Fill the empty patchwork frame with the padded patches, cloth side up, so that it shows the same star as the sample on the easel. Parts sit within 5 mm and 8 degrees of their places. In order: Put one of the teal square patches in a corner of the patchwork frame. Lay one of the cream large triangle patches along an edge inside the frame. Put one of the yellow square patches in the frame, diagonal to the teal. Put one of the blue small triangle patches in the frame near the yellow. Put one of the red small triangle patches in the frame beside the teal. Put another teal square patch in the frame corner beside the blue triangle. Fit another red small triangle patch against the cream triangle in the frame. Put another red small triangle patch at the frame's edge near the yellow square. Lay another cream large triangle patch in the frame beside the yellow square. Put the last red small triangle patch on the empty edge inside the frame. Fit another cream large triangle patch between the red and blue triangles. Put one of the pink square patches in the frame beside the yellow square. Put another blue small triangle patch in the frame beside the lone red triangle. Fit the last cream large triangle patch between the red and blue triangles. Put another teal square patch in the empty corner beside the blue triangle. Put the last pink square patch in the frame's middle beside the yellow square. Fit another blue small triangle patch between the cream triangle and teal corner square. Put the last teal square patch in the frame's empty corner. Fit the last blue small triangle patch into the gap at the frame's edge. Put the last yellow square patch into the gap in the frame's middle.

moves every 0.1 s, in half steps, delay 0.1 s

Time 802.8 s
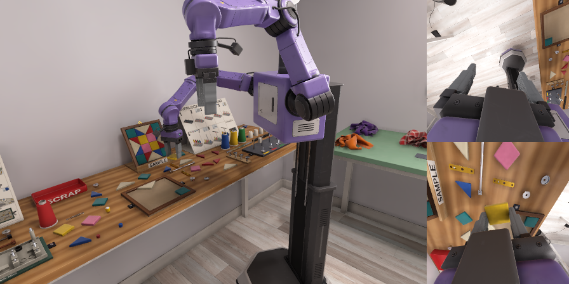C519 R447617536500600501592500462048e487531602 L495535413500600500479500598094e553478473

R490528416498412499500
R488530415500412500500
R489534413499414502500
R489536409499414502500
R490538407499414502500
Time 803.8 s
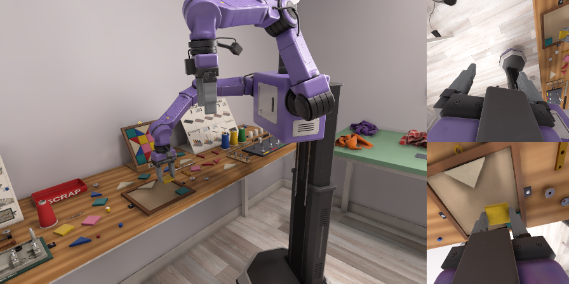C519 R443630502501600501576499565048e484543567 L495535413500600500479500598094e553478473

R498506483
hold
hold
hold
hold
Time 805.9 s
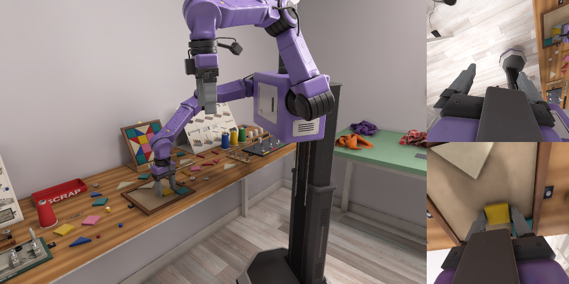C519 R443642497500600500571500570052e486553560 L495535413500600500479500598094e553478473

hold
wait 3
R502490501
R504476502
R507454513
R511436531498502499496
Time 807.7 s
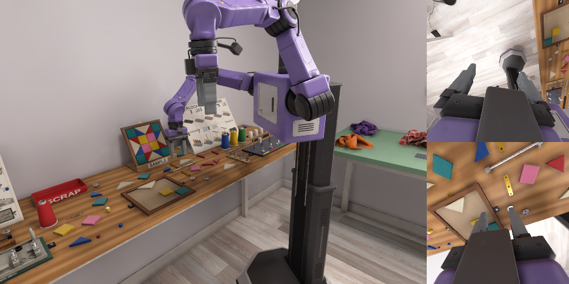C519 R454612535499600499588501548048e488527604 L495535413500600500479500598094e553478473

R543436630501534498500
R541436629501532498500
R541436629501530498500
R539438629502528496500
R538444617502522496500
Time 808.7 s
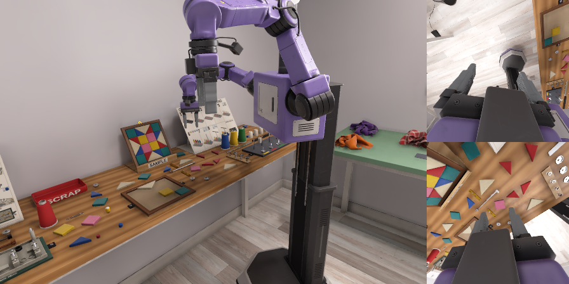C519 R467592576500600499598500519048e518527642 L495535413500600500479500598094e553478473

hold
hold
B499500499
B494500489
B485500471
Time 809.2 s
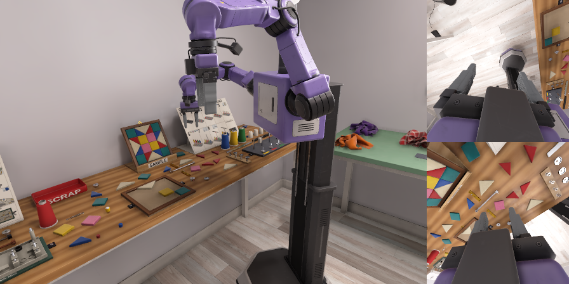C519 R467592577500600500598500519048e519527642 L495535413500600500479500598094e553478473

R505498503 L503498504 B477501453
R510496507 B471502442
B471502443
B476501455
B486500475
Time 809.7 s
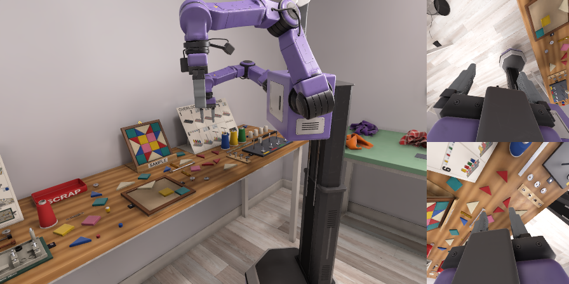C519 R491592599500600499600500501048e549527653 L490534433500600500496500600094e557478480

B497500489
R487502491 L488508489 B506500491
B513500480
B519500466
R501502507 L500496509 B524499454
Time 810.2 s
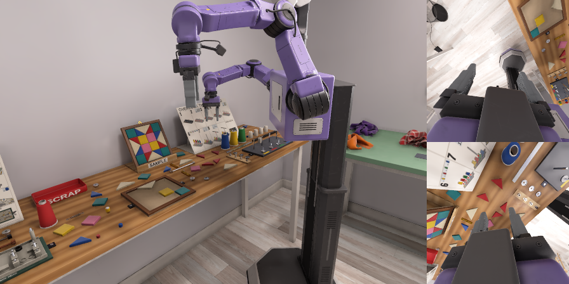C519 R494592603500600500600500496048e559527656 L484535437500600501502499600094e555478483

B529499445
R501502503 B534498437
B538498431
L495504502 B541497424
B543497421
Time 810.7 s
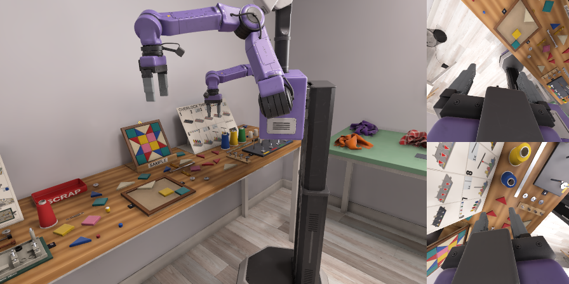C519 R497592628500600500596500473048e571527663 L449535469500600500524500597094e531478495

R502500505 B544497418
L502498505 B544497419
B543497420
B541497423
B539497428
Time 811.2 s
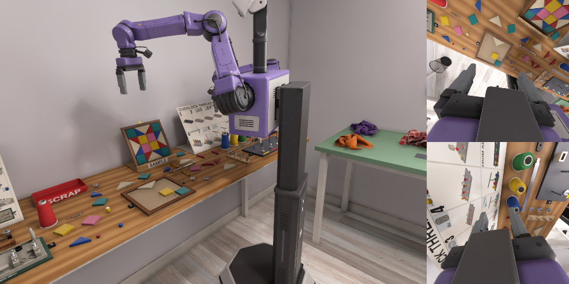C519 R509592657500600499584500446048e589527669 L416535519500600500552500586094e502478519

B535498435
R503500499 L504498497 B531498444
B526498453
B520499463
R500498496 B514499476
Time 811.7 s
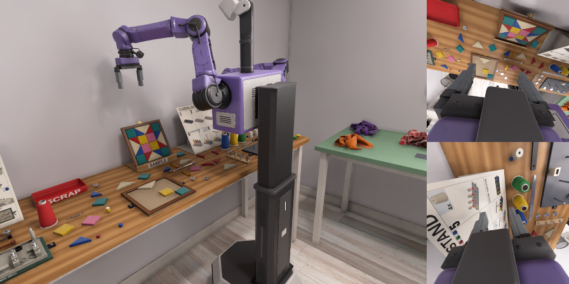C519 R522592675500600499571500430048e604527669 L402535560500600500569500573094e486478543

L502498492 B508499487
R498498495
hold
R499498497
hold
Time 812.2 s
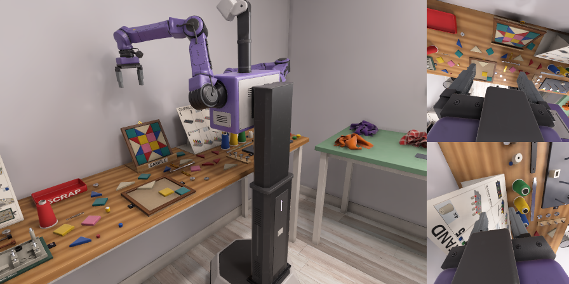C519 R524592677500600499569500427048e607527669 L401535566500600500571500571094e483478549

hold
hold
hold
hold
hold
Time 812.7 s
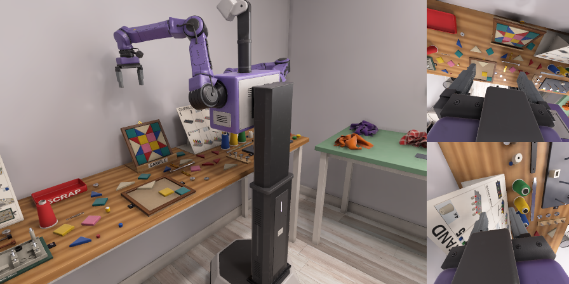C519 R524592677500600499569500427048e607527669 L401535566500600500571500570094e483478549

R510488521500498500500 B500500500
R522476545500494500500
R535458575502488501500
R547448596502482501500
R555452612500474500500
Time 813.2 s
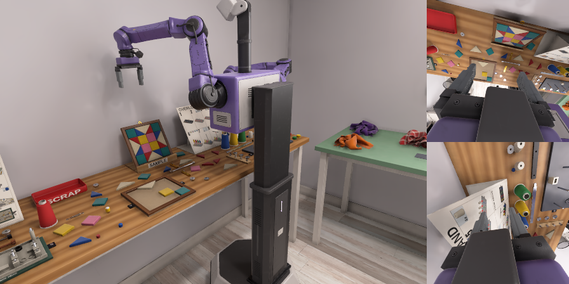C519 R527588684500600500571500430048e609528668 L401535566500600500571500570094e483478549

R557464620501470498500
R556502622501466498500
R554540618501466498500
R554570614501466498500
R553586611501466498500
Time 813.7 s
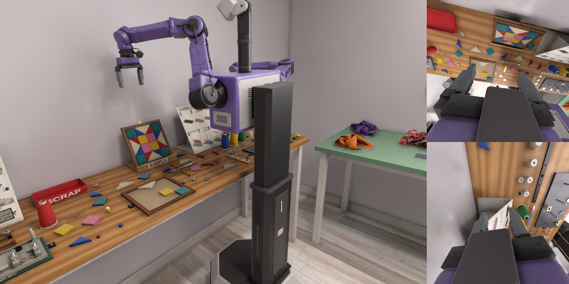C519 R537586707500600500584500446048e612529667 L401535566500600500571500570094e483478549

R554592609503468499500
R552594608502468501500
R550594607502470501500
R550596607502472501500
R548598604503474499500
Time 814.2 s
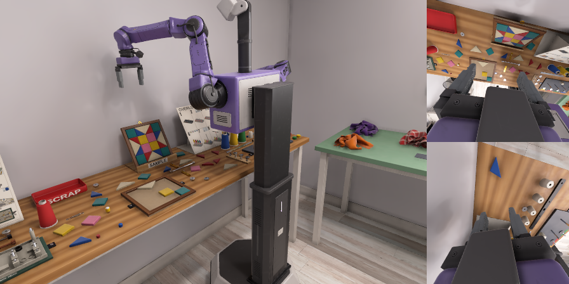C519 R547604728500600499594500465048e607531670 L401535566500600500571500570094e483478549

R544600597503478499500
R535600577503484499500
R525596556
R516582535
R510564521
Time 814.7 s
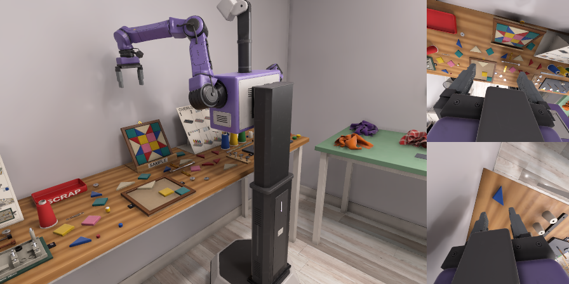C519 R555622744500600499597499476048e595536676 L401535566500600500571500570094e483478549

R503540511
R501522503
hold
R500502500
hold
